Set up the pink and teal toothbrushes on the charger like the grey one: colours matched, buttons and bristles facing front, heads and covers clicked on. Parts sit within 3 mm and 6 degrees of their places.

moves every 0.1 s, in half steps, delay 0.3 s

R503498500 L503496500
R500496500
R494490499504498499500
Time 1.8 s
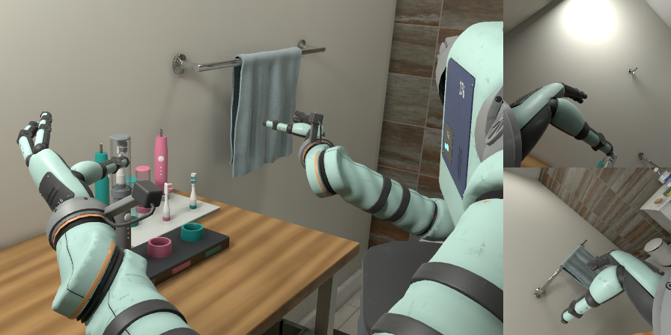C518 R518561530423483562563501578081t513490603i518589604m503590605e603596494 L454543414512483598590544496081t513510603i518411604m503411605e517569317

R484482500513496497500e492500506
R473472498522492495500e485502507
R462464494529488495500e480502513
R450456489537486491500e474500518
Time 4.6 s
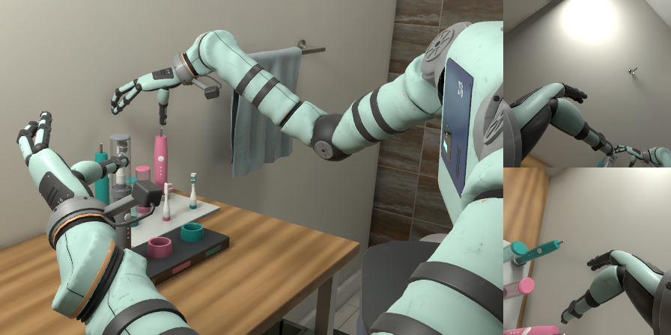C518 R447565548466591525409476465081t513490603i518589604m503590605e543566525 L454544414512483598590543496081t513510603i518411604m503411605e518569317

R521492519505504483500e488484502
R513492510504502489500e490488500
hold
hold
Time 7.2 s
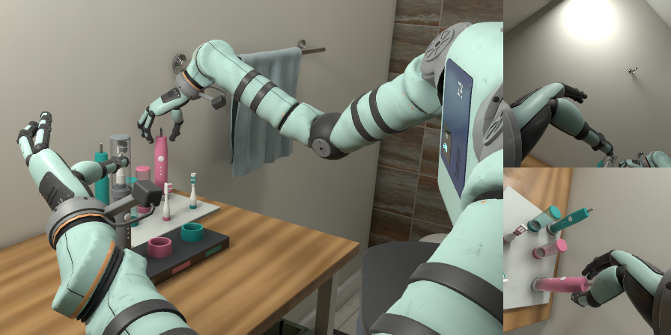C518 R455580558489594533405500469034t513516604i518561605m504564605e542566525 L454544414512483598590543496081t513510603i518411604m503411605e517569317

R502506499t500504500i500496500m500496500
R503502497i500495500
Rt500505500i500494500m500495500
Rt500504500i500495500m500496500
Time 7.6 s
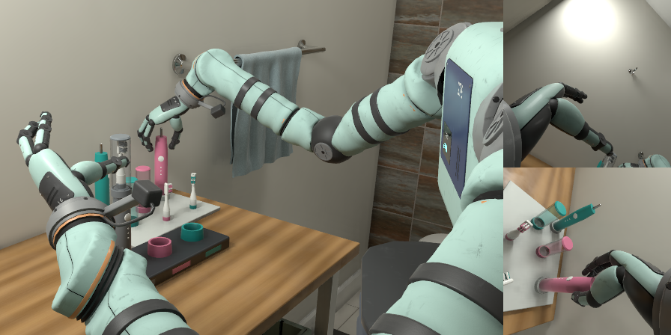C518 R455584558489594533405500469033t513517604i518562605m504562605e543567524 L454544414512483598590543496081t513510603i518411604m503411605e517569317

Rt500499500i500499500m500496500
Ri500501500m500495500
Rt500506499i500495499m500499500
Rt501514497i500491498m500499499
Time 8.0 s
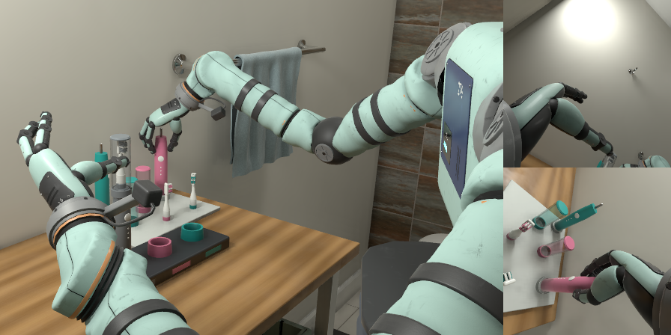C518 R455585558489594533405500469024t513521605i518556606m504557605e543568524 L454544414512483598590544496081t513510603i518411604m503411605e517569317

R503490500t501511498i500493498m500500499
R503480500t501511498i500493498m500498499
R502470499m500497499
R502468499t501511497i499492498
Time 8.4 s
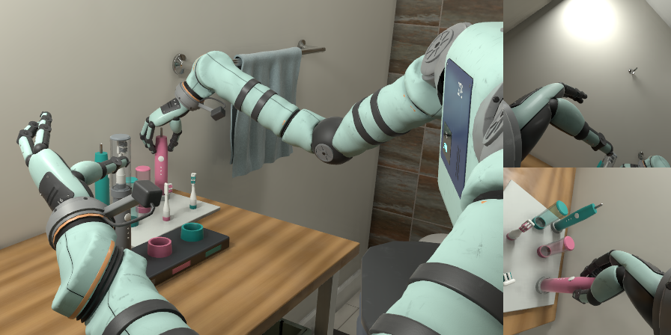C518 R455585558489594533405500469022t513521605i518555606m504556605e543568524 L454544414512483598590543496081t513510603i518411604m503411605e517569317

R503478497t501512497
Rt501514496i499490497m500496498
Rt501515496i499489497
R502496499
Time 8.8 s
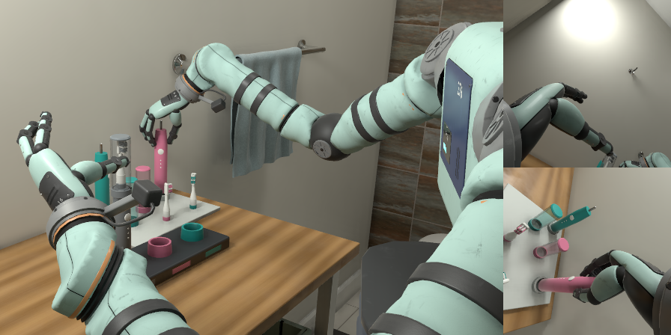C518 R455581558489594533405500469021t513522605i518555606m503556605e542566525 L454544414512483598590544496081t513510603i518411604m503411605e517569317

R502492496
R506476488500496500500
R511458478500492500500
R519436469500486500500e494490502
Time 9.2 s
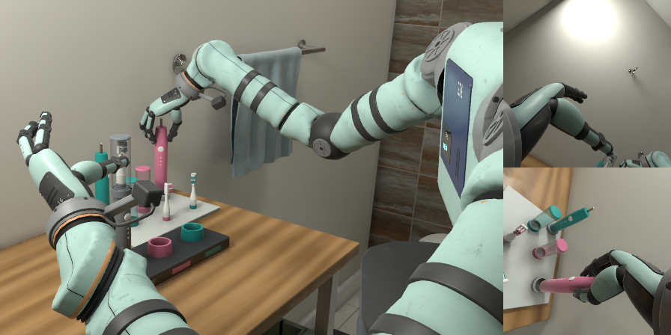C518 R455580558489594533405500469021t513522604i518555606m503556605e542566525 L454544414512483598590543496081t513510603i518411604m503411605e518569317

R528420462500480500500
R533424445499474498500
R535440428499470498500
R529462415499468498500
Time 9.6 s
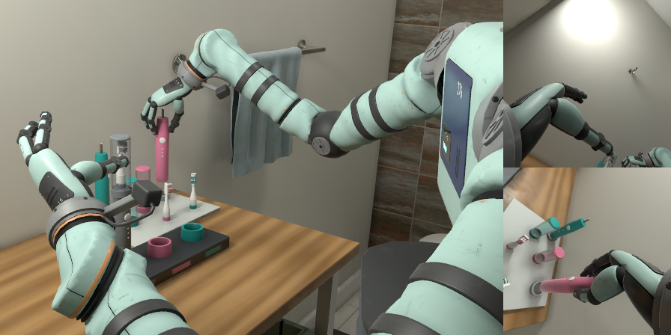C518 R457572554487594532407500463021t512522604i517555606m503556605e542565526 L454544414512483598590544496081t513510603i518411604m503411605e518569317

R522482406497470500500
R515496401497472500500e497518484
R511506399499474498500e494520477
R508514398499474498500e493520475
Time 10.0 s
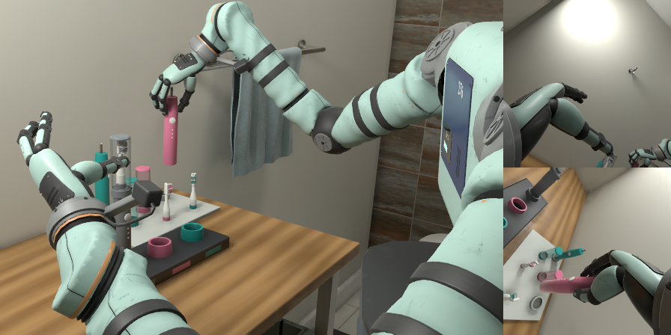C518 R463560539481594529417500444021t512522604i517555606m503556605e543564528 L454544414512483598590544496081t513510603i518411604m503411605e518569317

R507518400497474497500e493522472
R505522401496476498500e491524469
R505526401497476500500e491526463
R505530404499472498500e491526461
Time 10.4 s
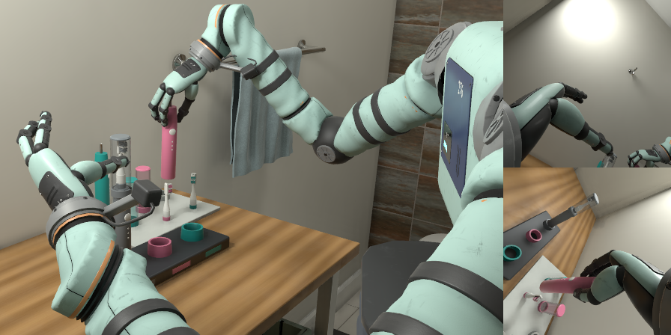C518 R465561517476594525430501429021t512522604i517555606m503556605e543568524 L454543414512483598590544496081t513510603i518411604m503411605e518569317

R507528410499470498500e491524461
R508526427497472500500
R507522448497476500500
R503516469500482500500
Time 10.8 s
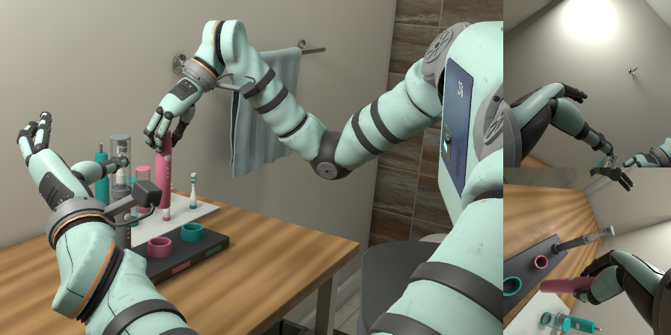C518 R466567496473594519444501417021t512522604i517555606m503556605e541574516 L454544414512483598590544496081t513510603i518411604m503411605e518569317

R502510483500488500500
R502504493
R502500499498498501500
hold
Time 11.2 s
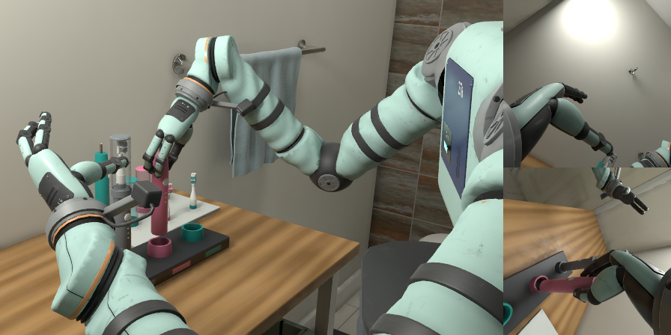C518 R466573484470594513460500408021t512522604i517555606m503556605e541577511 L454544414512483598590543496081t513510603i518411604m503411605e518569317

hold
hold
hold
hold
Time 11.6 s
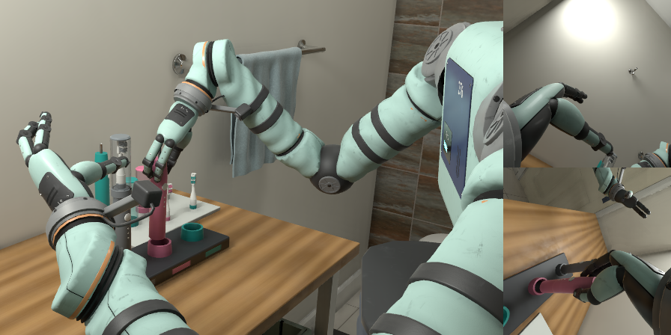C518 R466574483469594512463500407021t512522604i517555606m503556605e541578510 L454544414512483598590543496081t513510603i518411604m503411605e518569317

R504496502
hold
hold
hold
R501500502500502497500
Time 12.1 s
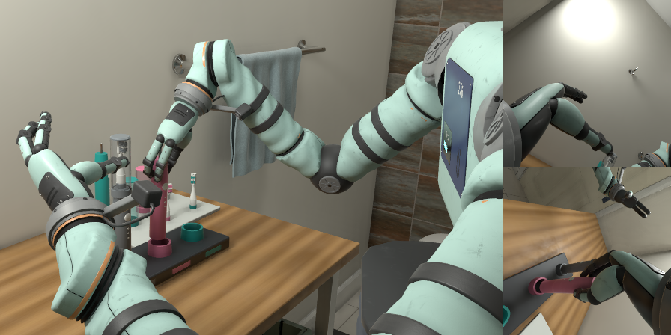C518 R466574483469594512463500407021t512522604i517555606m503556605e541578510 L454544414512483598590543496081t513510603i518411604m503411605e518569317

R501502502498504494500
R503502500
R503500500499502498500
R503504500
R502508499
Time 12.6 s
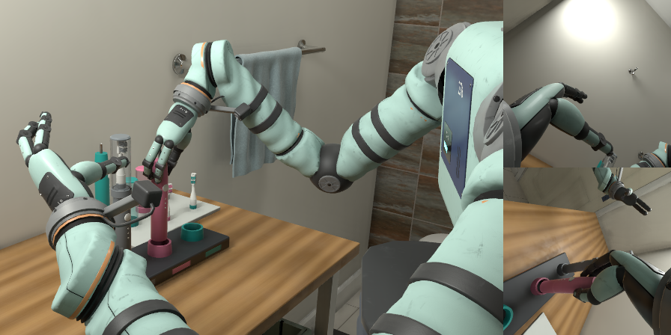C518 R466575483472595512461500408021t512522604i517555606m503556605e541577511 L454544414512483598590543496081t513510603i518411604m503411605e518569317

R502512499
R503516500
R503514500e504512486
R503512500
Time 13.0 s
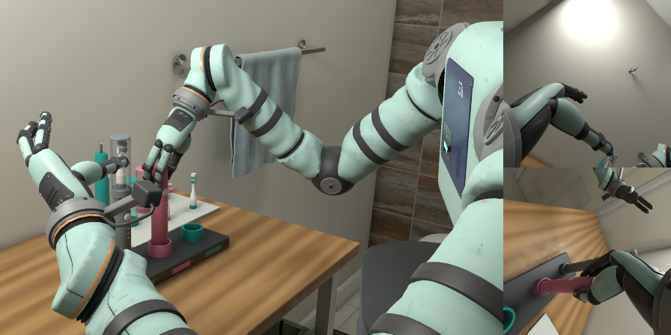C518 R466577483473595511461500408021t512522604i517555606m503556605e541578510 L454544414512483598590543496081t513510603i518411604m503411605e518569317

R502508499
R502504499
R503500500
hold
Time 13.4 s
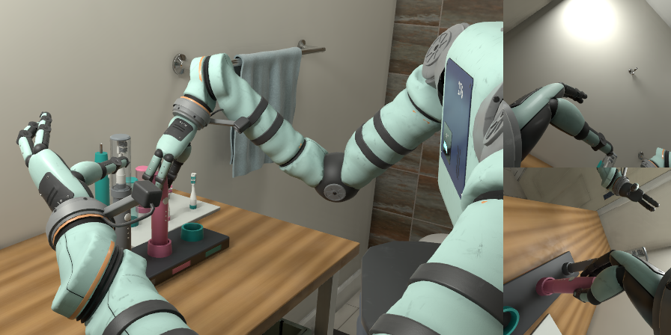C518 R466581483473596511461500408021t512522604i517555606m503556605e543580508 L454544414512483598590543496081t513510603i518411604m503411605e518569317

hold
Rt501511497i500491497m500497499
Rt501504499i500497499m500499500
Rt500499500i500501500m500501500
R503496500t500499500i500502500m500502500
Rt500498500i500502500m500502500
R500494500t500498500i500502500m500503500
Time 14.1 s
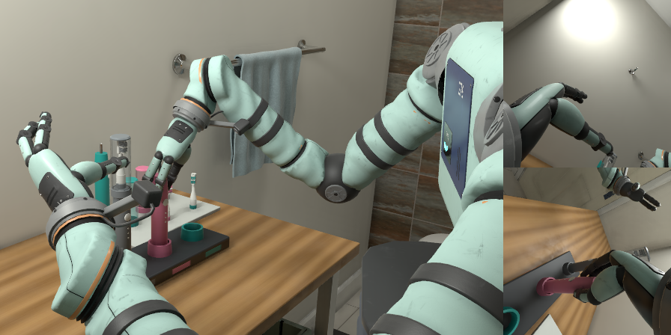C518 R466581483473595511461500408023t512521604i518556606m503557605e543581508 L454544414512483598590543496081t513510603i518411604m503411605e517569317

Rt500495500i500507500m500505500
R503496500t501491500i500510500m500510500
Rm500507500
hold
Rt500498500
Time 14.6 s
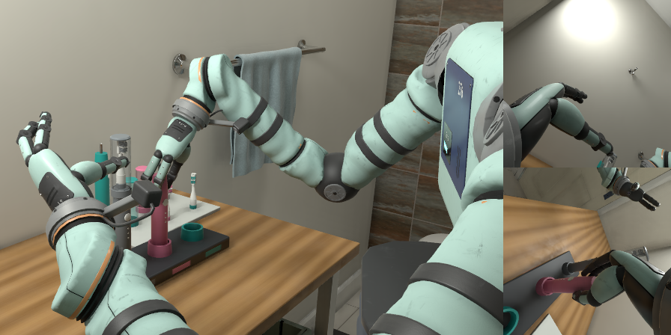C518 R466581483473595511461500408032t512517605i518562606m503561605e543581508 L454544414512483598590543496081t513510603i518411604m503411605e517569317

R503494500
R503476500
R502456499
R506432498500504500500e475466523
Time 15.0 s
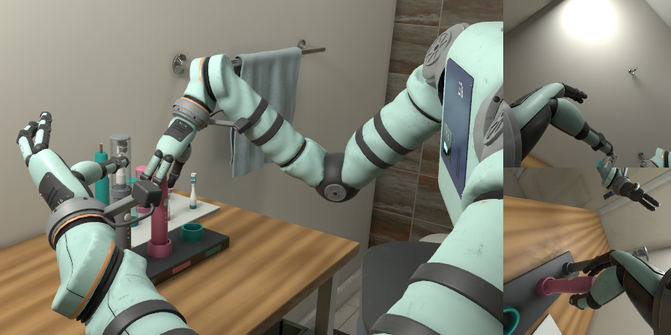C518 R466581483473595511461500408044t513511604i518568606m503567605e543581508 L454544414512483598590543496081t513510603i518411604m503411605e518569317

R505420503500508500500e470456527
R481438528501512502500e469460519
R453468553503516503500e470470504
R437492566503514503500e471478493
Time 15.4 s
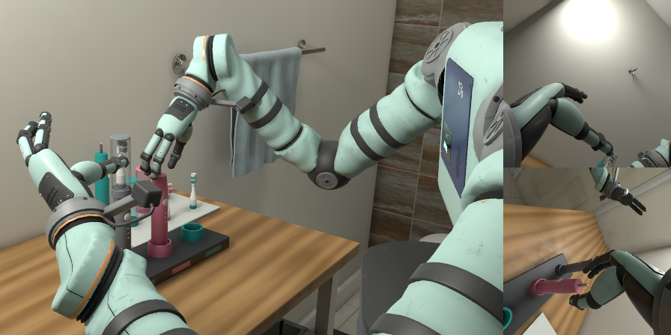C518 R467570483473595512459500409044t513511605i518568606m503567605e540576512 L454544414512483598590544496081t513510603i518411604m503411605e518569317

R433502569501510504500e472478487
R435508570501508504500e470478488
R438512570503508503500
R440514572503510503500
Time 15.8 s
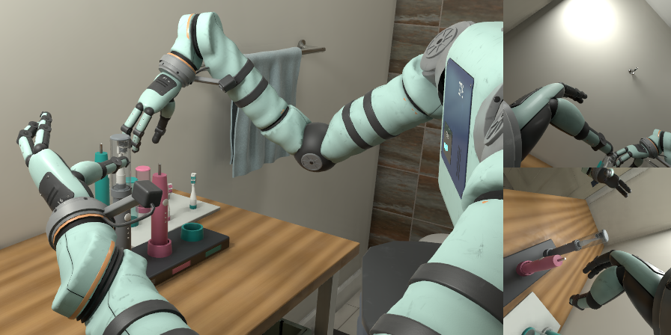C518 R456564495473595516450500413044t513511605i518568606m503567605e533568514 L454544414512483598590543496081t513510603i518411604m503411605e517569317

R444512571503508503500
R453512563503506503500
R461512554504506505500
R473508540
